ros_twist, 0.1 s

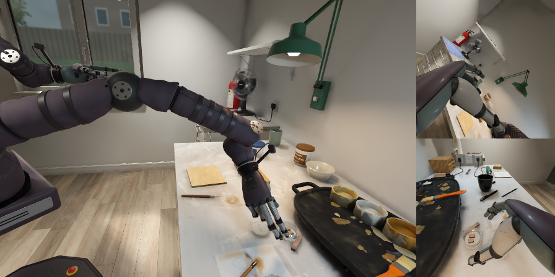R 518 -792 57, 24 -53 -82, -91 -41 0, 103, tips 16 -16 139, 24 102 140, 6 103 140, -9 32 71, -22 32 63. L 430 -117 430, 31 -95 3, -95 -31 0, 82, tips 15 25 137, 15 -109 141, 7 -35 80, -9 -32 70, -23 -31 63. Camera 31 -852 458, 78 51 -35, 56 -83 4

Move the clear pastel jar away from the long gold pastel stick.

right_twist: {linear: {x: 0.004, y: -0.009, z: -0.010}, angular: {x: 0.00, y: 0.00, z: 0.00}}
right_gripper: {position: 0.083}
right_thumb: {thumb_x: -0.001, thumb_y: 0.045, thumb_z: -0.006}
right_index: {index_x: 0.000, index_y: -0.056, index_z: 0.000}
right_middle: {middle_x: 0.000, middle_y: -0.049, middle_z: 0.000}
right_ring: {ring_x: 0.000, ring_y: 0.000, ring_z: 0.000}
right_little: {little_x: 0.000, little_y: 0.000, little_z: 0.000}
left_twist: {linear: {x: 0.000, y: 0.000, z: 0.000}, angular: {x: 0.00, y: 0.00, z: 0.00}}
left_gripper: {position: 0.082}
left_thumb: {thumb_x: 0.000, thumb_y: 0.000, thumb_z: 0.000}
left_index: {index_x: 0.000, index_y: 0.000, index_z: 0.000}
left_middle: {middle_x: 0.000, middle_y: 0.000, middle_z: 0.000}
left_ring: {ring_x: 0.000, ring_y: 0.000, ring_z: 0.000}
left_little: {little_x: 0.000, little_y: 0.000, little_z: 0.000}
